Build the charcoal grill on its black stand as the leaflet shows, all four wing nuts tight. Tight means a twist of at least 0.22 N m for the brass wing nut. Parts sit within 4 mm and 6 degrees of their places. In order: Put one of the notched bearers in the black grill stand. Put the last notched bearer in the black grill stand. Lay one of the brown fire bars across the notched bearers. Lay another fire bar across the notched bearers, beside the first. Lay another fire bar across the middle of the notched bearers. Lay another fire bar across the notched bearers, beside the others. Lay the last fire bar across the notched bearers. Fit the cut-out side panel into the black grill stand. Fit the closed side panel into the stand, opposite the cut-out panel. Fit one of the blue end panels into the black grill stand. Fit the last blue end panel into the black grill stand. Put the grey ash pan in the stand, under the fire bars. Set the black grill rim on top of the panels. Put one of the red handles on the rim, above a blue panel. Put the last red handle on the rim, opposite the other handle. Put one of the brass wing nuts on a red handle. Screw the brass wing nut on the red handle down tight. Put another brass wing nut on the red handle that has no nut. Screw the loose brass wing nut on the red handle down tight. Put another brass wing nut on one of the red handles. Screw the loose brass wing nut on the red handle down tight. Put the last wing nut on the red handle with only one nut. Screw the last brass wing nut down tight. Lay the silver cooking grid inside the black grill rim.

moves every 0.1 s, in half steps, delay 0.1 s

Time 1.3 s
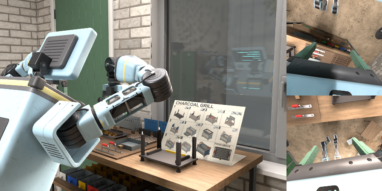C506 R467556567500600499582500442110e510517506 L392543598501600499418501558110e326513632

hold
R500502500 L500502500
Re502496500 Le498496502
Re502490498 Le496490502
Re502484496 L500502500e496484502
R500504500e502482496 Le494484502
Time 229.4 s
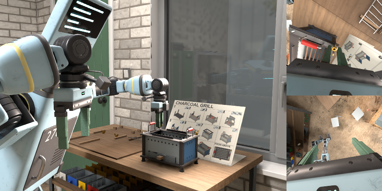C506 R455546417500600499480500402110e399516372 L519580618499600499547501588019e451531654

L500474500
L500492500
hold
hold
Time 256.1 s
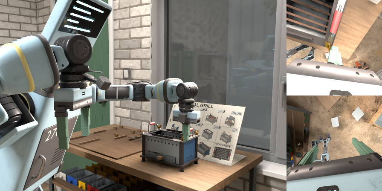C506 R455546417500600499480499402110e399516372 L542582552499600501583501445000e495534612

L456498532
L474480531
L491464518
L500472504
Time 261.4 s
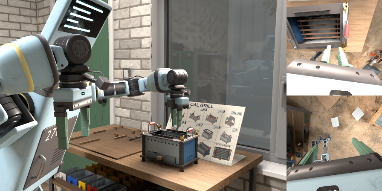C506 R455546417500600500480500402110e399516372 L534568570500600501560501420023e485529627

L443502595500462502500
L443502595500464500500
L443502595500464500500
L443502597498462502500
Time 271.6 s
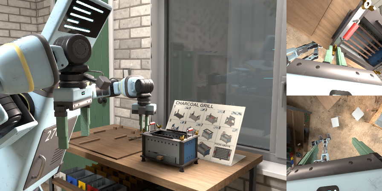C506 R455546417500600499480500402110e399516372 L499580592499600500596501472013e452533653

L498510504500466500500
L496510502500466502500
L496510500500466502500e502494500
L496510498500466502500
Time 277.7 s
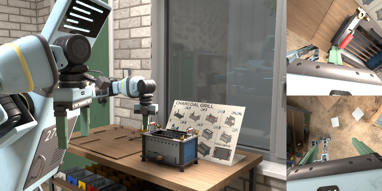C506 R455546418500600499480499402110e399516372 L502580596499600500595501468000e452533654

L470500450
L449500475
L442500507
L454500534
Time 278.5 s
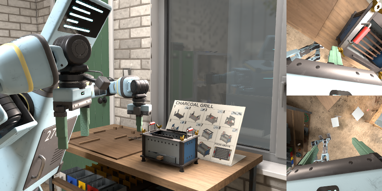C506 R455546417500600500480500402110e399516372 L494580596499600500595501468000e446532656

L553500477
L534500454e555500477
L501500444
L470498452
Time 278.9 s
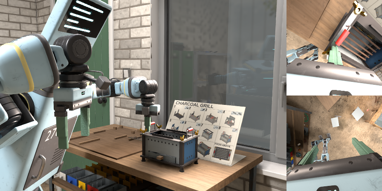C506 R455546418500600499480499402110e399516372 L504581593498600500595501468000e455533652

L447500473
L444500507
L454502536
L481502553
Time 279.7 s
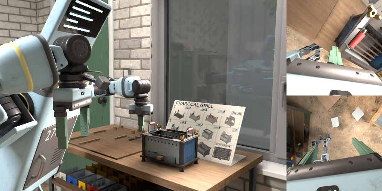C506 R455546417500600500480500402110e399516372 L497581598499600500595501468000e446532656

L534500454
L501500446
L468500452
L449500475
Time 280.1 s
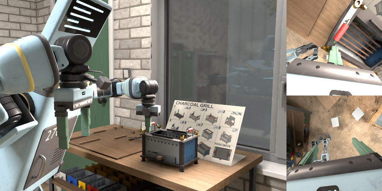C506 R456546418500600499480499402110e399516372 L503581590499600500595501468000e457533651

L445500509
L459490524
L479470519
L496466510
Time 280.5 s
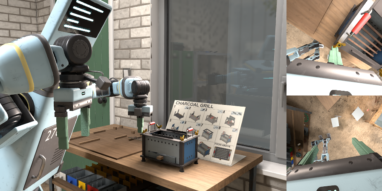C506 R455546417500600500480500402110e399516372 L494580590499600500595501468000e451533654

L500482502
hold
L500500500
hold
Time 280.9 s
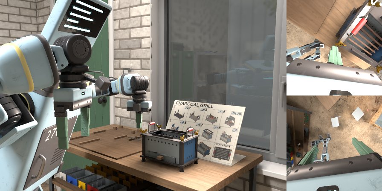C506 R455546417500600500480500402110e399516372 L493576591499600500595501468000e450532654

L512500505500480500525
L532500510500442500500
L533500512500416500500
L518500507500408500500
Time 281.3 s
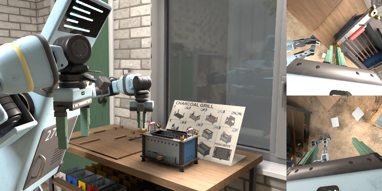C506 R455546417500600499480500402110e399516372 L497576592499600500600501496019e451532654

L504500502500406500500
L500500500502404500500
L500500500502406500500
L500500500500406498500e498492504
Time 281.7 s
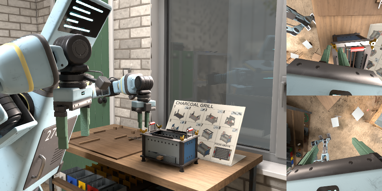C506 R455546417500600499480500402110e399516372 L498576593499600500579501562025e452532653

L500510500500426498500
L500522500500464500500
L498528500
L500522500
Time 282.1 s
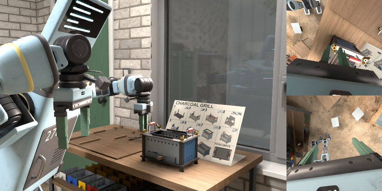C506 R455546417500600500480500402110e399516372 L498579593499600500546501589025e451532654

L500512500
hold
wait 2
L500500500500500500475
hold
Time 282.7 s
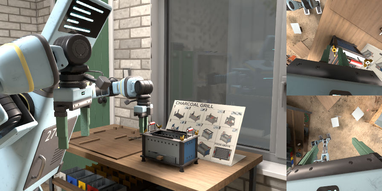C506 R455546417500600499480500402110e399516372 L498581593499600499547501588025e451532654

hold
hold
hold
hold
L500500498500524500500
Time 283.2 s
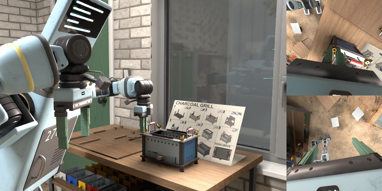C506 R455546417500600499480500402110e399516372 L498581593499600500547501588012e451532654

L500500498500566500500
L500502500498594500500
L500502500498604500500
L500502500500606500500
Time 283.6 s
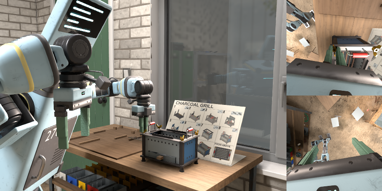C506 R455546417500600499480500402110e399516372 L498581593500600499584501554012e451533654

L500502500500606500500
L498502500500602502500
L498502500500592502500
L498500500500586500500
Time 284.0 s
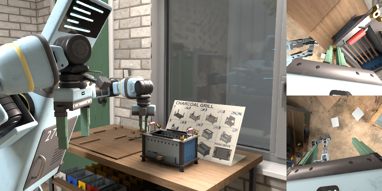C506 R455546417500600499480500402110e399516372 L498581593499600500598501481012e451533654

L498500500500584500500
L498500500500566500500
L498500500500534502500
hold
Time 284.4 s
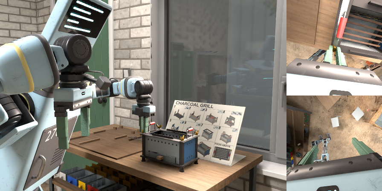C506 R455546417500600499480500402110e399516372 L498581593500600500575500434012e452533654

hold
L498500500500528500500
L498500500500554500500
L498500500500566500500e502492500
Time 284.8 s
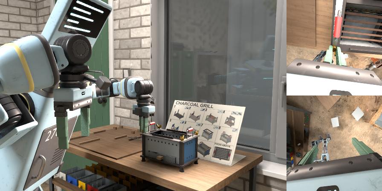C506 R455546417500600499480500402110e399516372 L498581593500600500565501424012e452533654

L500500500500564500500
L500500500500542500500
hold
hold
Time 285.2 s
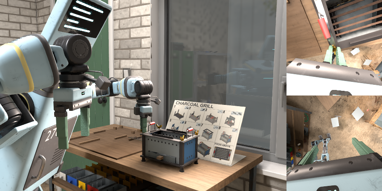C506 R455546417500600499480500402110e399516372 L498581593500600501535501406013e451532654

hold
L500500500500502500513
hold
hold
hold
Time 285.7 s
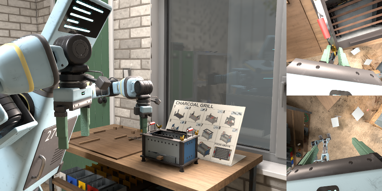C506 R455546417500600499480500402110e399516372 L498581593500600501535500406026e451532654

L500486500
L500458500
L497442516500498500500
L494440544500494500500
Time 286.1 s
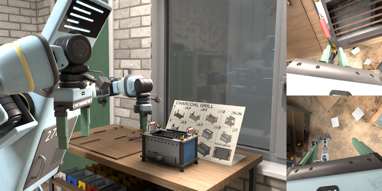C506 R455546418500600499480499402110e399516372 L498577593500600500534500406026e452532654

L490460574500490502500
L489492596500486502500
L493520604500484500500
L501536602500484500500
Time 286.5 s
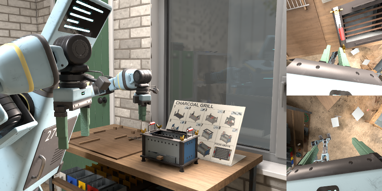C506 R455546417500600500480500402110e399516372 L497569607499600500541501409026e441531657

L509542601500486500500
L513544601500486500500e458502506
L515546601500486500500e468508504
L515544601502484498500
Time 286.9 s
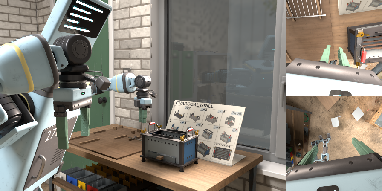C506 R455546417500600500480500402110e399516372 L498577629499600500551500414026e427531660

L515544601502484498500
L515546599500486500500
L515544601500486498500
L515544601502484498500
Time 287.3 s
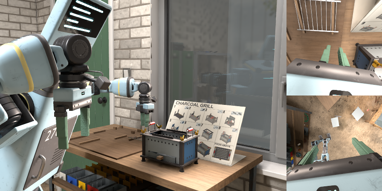C506 R455546417500600500480500402110e399516372 L501587651499600499560500420026e424531660

L515544601502484500500
L517544599502486500500
L516538585500488498500
L513530565500490498500
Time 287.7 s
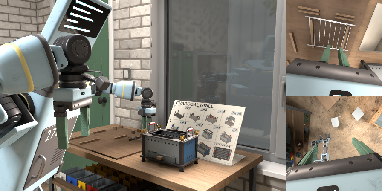C506 R455546417500600500480500402110e399516372 L504597673499600500569500427026e429531660

L508518540502494498500
L505506516
hold
hold
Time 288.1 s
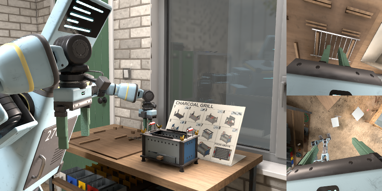C506 R455546418500600499480500402110e399516372 L505601683500600500572500431026e433532659

hold
hold
L494514492496498504526
L489530481492498510500
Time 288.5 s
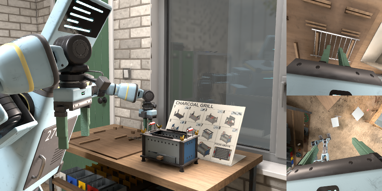C506 R455546417500600499480500402110e399516372 L505601683500600500572500431026e433532659

L485542477487500511500
L487546479488500509500
L491542488
L496532494498500502500
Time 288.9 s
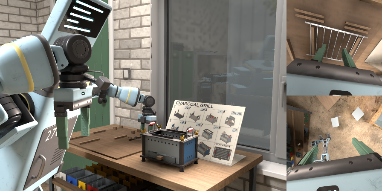C506 R455546417500600499480500402110e399516372 L503610678493599492573499431052e436533658

L498518500
hold
hold
hold
L500500498500500500460
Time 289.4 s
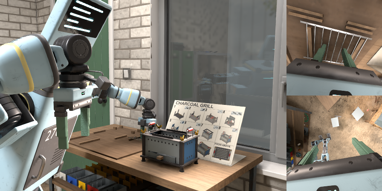C506 R455546417500600499480500402110e399516372 L502614678492599491573500431052e438534658

L500500500500500500460
L500500500500500500460
L500500500500500500490
L502484498500500500490
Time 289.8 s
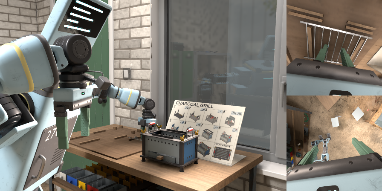C506 R455546417500600499480500402110e399516372 L502614678492599491573500431043e438534658

L502456498500500500490
L497432482
L486422457500498498500e451496512
L479418437502498498500
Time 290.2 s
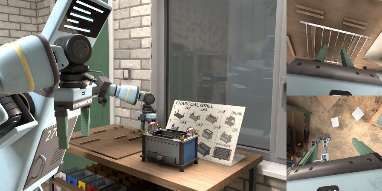C506 R455546418500600499480499402110e399516372 L502603675493599492573500431043e434532659

L478420427
L478422423500498500500
L482422419500498500500
L492422420500498500500
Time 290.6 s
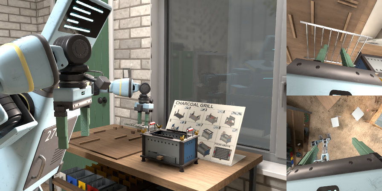C506 R455546417500600499480499402110e399516372 L497586660495600493574500433043e424531660

L504424418500498500500
L520434415502498500500
L537448410502498498500
L549466406502498498500
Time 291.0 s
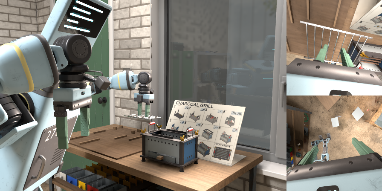C506 R455546417500600499480499402110e399516372 L499571642496600495575500434043e426530660

L555484405502498498500
L559494405502498498500
L561498407502498498500
L561498407502496496500
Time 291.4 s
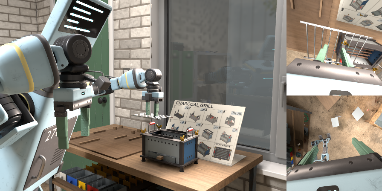C506 R455546418500600499480499402110e399516372 L511567621497600497576500435043e443531657

L559498405502496496500e588496460
L557498405502498496500
L555496405504498496500
L544498414
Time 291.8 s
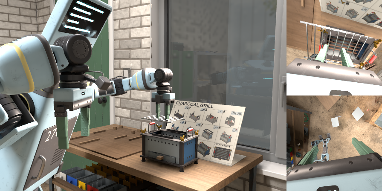C506 R455546417500600499480499402110e399516372 L524567601499600498578500437043e462531648

L531498433502498498500
L518498461
L507500484
hold
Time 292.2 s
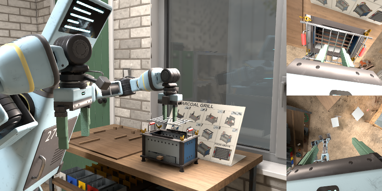C506 R455546417500600499480499402110e399516372 L530567588500600500578500438043e474530639

L500500500
hold
L500504498
L498516496500502500500
L498530496
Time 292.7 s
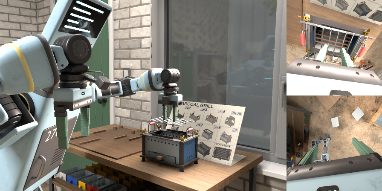C506 R455546417500600499480500402110e399516372 L530568588500600500578500438043e474531639

L500540498500502500500
L500542500
L500536500
L500530500
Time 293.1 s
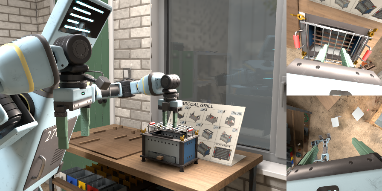C506 R455546417500600499480500402110e399516372 L530575587500600500577500437043e474533639

L500524500
L498520502
L500520500
L500516500
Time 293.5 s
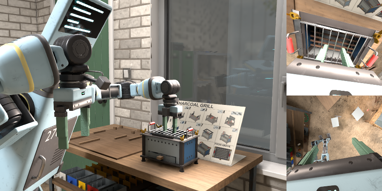C506 R455546417500600500480500402110e399516372 L530581587500600500577500437043e473535640

L500508500
hold
hold
L500502500502500500510
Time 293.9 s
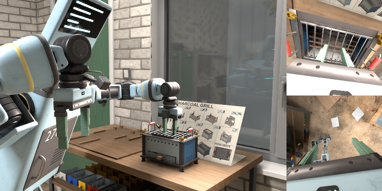C506 R455546417500600499480500402110e399516372 L530583587500600499577500437043e473536640

L500502500502500500509
hold
hold
L500484500e500488500
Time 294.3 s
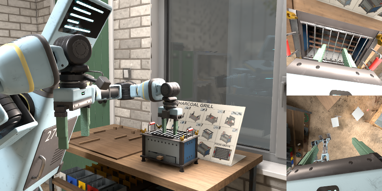C506 R455546417500600499480500402110e399516372 L530583587500600500578500437052e473536640

L500456500e502480498
L498428500e504474496
L496410498
L476410497
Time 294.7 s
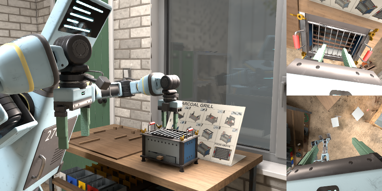C506 R455546417500600499480499402110e399516372 L530572587500600500577500437052e474532640

L440426495
L412446494
L400460491
L408472491
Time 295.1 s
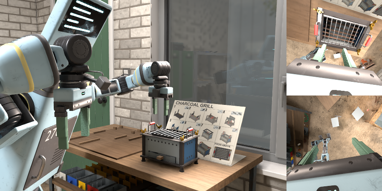C506 R455546417500600500480500402110e399516372 L516557586501600500577500437052e471528642

L428480492
L456488496
L480494497
hold
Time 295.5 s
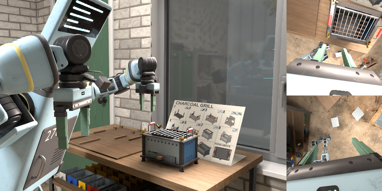C506 R455546417500600500480500402110e399516372 L503553585501600500577500437052e465527646

hold
hold
hold
hold
